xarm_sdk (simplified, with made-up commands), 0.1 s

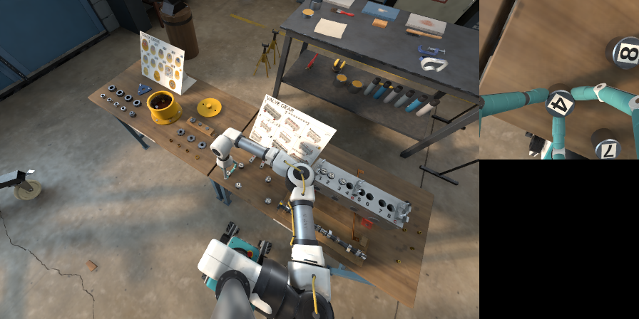R 413 273 26, -1 -6 -100, -10 -99 6, 28, tips 0 -20 198, 19 11 199, -18 10 199. Base. Camera 93 28 1012, 39 20 -90, 46 -89 0
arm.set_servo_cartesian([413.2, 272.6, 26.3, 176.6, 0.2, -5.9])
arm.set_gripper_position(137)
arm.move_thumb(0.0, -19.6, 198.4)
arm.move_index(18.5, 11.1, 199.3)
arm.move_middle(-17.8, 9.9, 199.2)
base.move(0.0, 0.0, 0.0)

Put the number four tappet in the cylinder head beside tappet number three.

arm.set_servo_cartesian([416.6, 261.5, 61.4, 176.7, 0.2, -6.0])
arm.set_gripper_position(64)
arm.move_thumb(0.0, 5.5, 188.9)
arm.move_index(-16.8, -9.8, 182.5)
arm.move_middle(17.3, -9.6, 182.4)
